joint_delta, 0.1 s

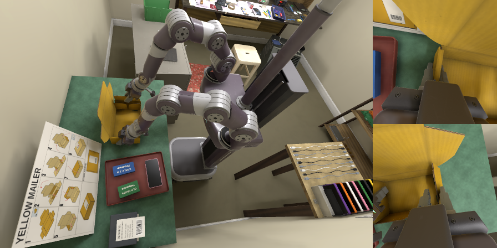R joints -10 39 26 98 44 -13 -36, 533 -144 137, 47 -8 -88, -1 -100 9, 26. L joints -16 62 27 75 27 -17 -13, 575 72 24, 54 -2 -84, -1 -100 1, 14. Torso joints 777. Base. Camera 439 466 946, -24 -46 -85, -97 12 21

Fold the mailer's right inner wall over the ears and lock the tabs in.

R505491511494481504514499 L497508509491489481515498 B500500500
